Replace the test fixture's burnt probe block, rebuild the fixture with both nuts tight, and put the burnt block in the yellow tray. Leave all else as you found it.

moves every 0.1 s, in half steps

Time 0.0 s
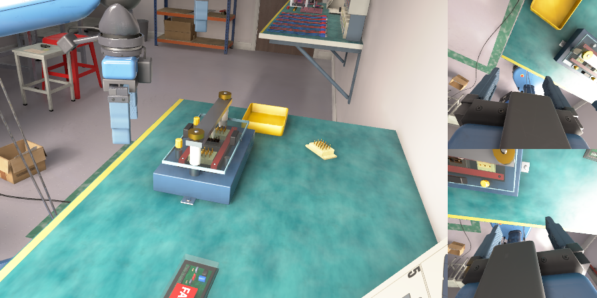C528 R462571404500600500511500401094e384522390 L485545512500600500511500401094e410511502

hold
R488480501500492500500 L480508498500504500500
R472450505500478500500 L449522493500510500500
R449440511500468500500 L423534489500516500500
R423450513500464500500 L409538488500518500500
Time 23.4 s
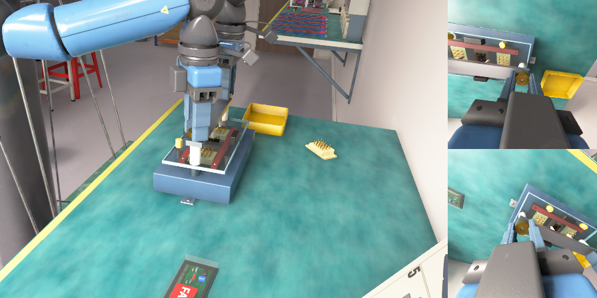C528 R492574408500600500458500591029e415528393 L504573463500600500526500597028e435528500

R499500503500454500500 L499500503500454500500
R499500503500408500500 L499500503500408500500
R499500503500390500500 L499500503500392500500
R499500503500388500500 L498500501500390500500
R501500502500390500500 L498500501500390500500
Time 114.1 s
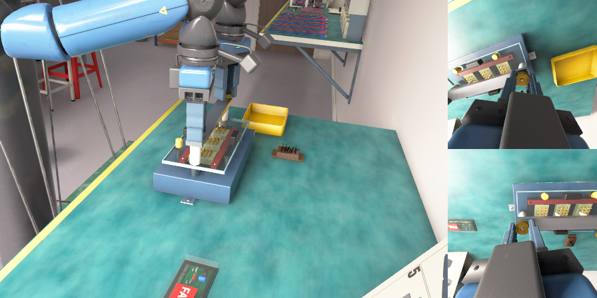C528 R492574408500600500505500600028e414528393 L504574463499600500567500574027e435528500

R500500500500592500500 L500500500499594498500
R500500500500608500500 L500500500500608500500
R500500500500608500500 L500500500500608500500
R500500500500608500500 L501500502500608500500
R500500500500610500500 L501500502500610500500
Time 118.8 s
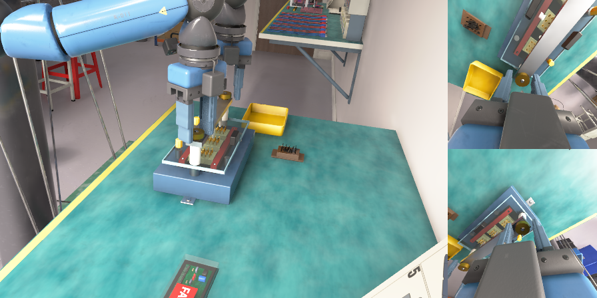C528 R492574408500600500443500418042e414528393 L505575463500600500403500474042e435528501

R500500500499398503500 L498498501500396500500
R500500500499396503500 L500498500498396501500
R500500500500396500500 L500500500498396501500
R500500500500396500500 L500500500500396500500
R500498500500396500500 L500500500500398500500
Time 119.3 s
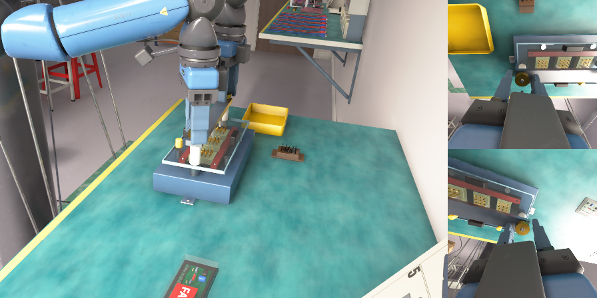C528 R492574408500600500536500407042e415528393 L504574463500600500469500405042e435528501

R500498500500404500460 L500500500500406500460
R500500500500442500460 L500500500500440500460
R500500500500478500460 L500498500500478500460
R500500500500496500462 L500498500500496500500
L500500500500500500469
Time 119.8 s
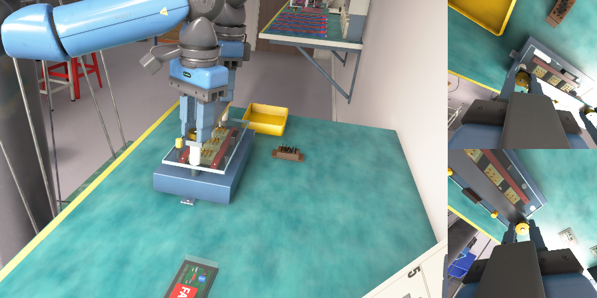C528 R492574408500600500574500433029e415528393 L504574463500600500515500401029e435528501

hold
hold
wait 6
R500500500500546500500 L500500500500546500500
R500500500500590500500 L500500500500592500500
R500500500500606500500 L500500500500606500500
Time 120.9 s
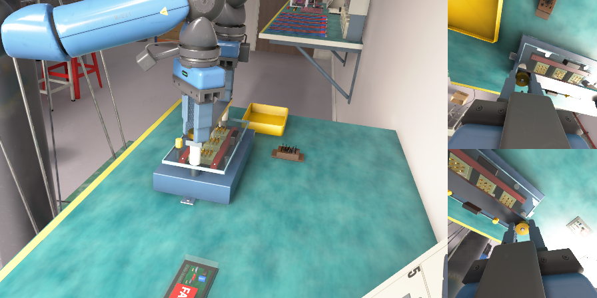C528 R492574408500600500548500412028e415528393 L504574463500600500481500402029e435528500

R500500500500608500500 L500500500500608500500
R500500500500608500500 L500500500500608500500
R500500500500608500500 L500500500500608500500
R500500500499608498500 L500500500500608500500
R500500500499608498500 L500500500500608500500
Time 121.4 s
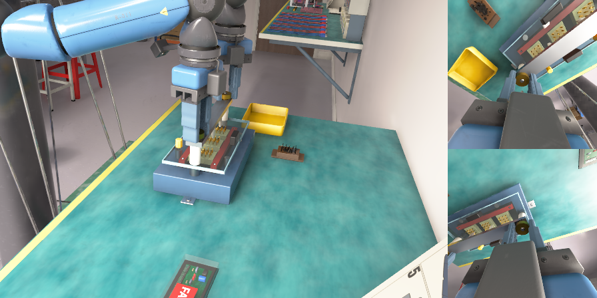C528 R492574408500600500450500413028e415528393 L504574463500600500406500465029e435528501

R500500500500608500500 L500500500500608500500
R500500500500610500500 L500500500500608500500
R500500500500610500500 L501500502500608500500
R500500500502608499500 L501500502500610500500
R500500500501608497500 L503500501500610500500
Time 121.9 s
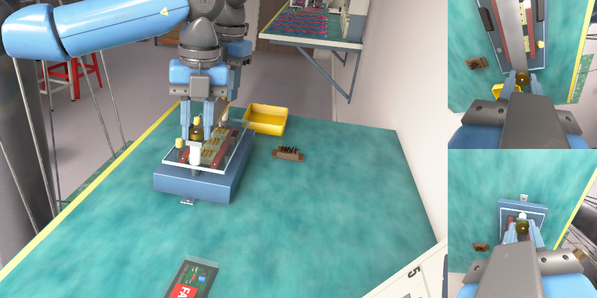C528 R492574408500600500400500498027e415528393 L504574463500600500421500562029e435528501

R500500500499608498500 L502500499500610500500
R500500500500610500500 L500500500499608498500
R500500500500606500500 L499500498499602498500
R500500500500568500500 L499500498500564500500
L500500500500524500500
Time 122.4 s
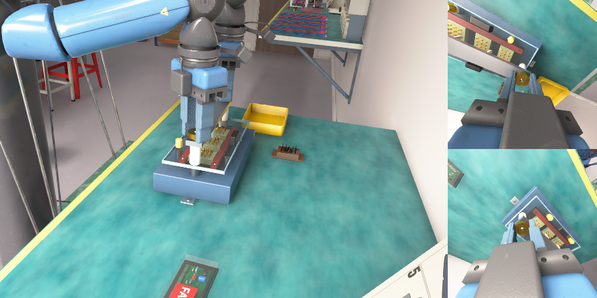C528 R492574408500600500434500575029e415528393 L504575463500600500496500600028e435528501

R500500500500506500500
L500500500500504500500
hold
R500500500500504500500 L500500500500508500500
R500500500500528500500 L500500500500532500500
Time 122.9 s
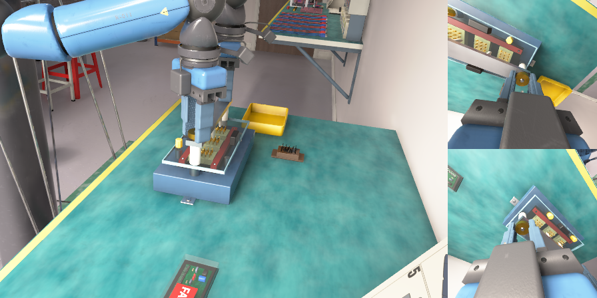C528 R492574408500600500436500577029e415528393 L504575463500600500499500600028e435528501

R500500500499552498500 L500500500500554500500
R500500500499538498500 L500500500500542500500
R499500498500512500500
hold
hold
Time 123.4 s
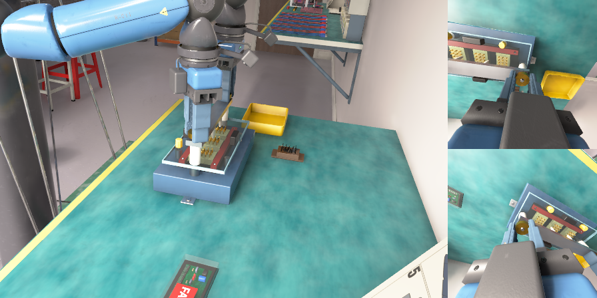C528 R492574408500600500457500590027e415528393 L505575463500600500525500597029e435528501

R500500500500502500515 L500500500500500500513
hold
hold
hold
hold
hold
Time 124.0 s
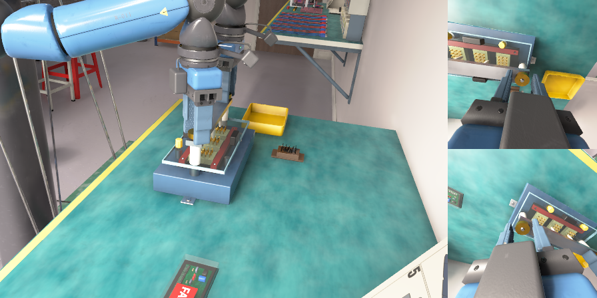C528 R492574408500600500457500591042e415528393 L505575463500600500525500597042e435528501

R499488498500490500500 L502488499500494500500
R499468498500468500500 L505468497500484500500
R492460493500442500500 L521466492500460500500
R481468483500418500500 L540484487500426500500
R470482474498404501500 L552500484500406500516
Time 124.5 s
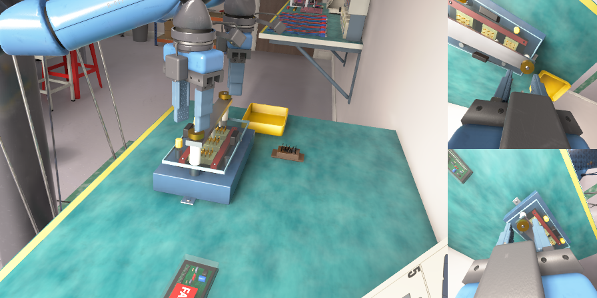C528 R489567405501600500419500559042e413528393 L511570461500600500484500599042e440528498

R468492471498400501500 L556506482500400500500
R465498468499400503500 L556508482500398500500
R465500468501400502500 L555508485500398500500
R466500470500400500500 L555510485500398500500
R466500470498398501500 L554510483500398500500
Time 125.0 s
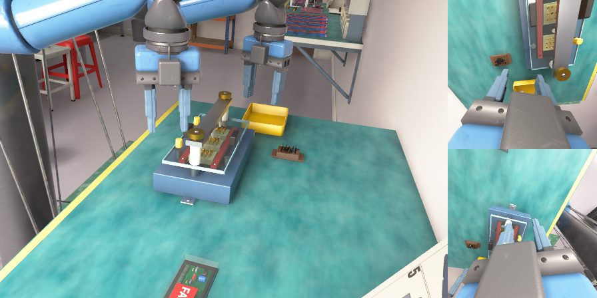C528 R480566397500600500405500468042e403528392 L526572456499600500410499543058e454527491

R466500470498398501500 L554512483499398498500
R466498470500400500500 L554516483499398498500
R466500470500400500500 L549524486500398500500
R466500470498398501500 L542534486500398500500
R474500477498422501500 L535542490500398500500
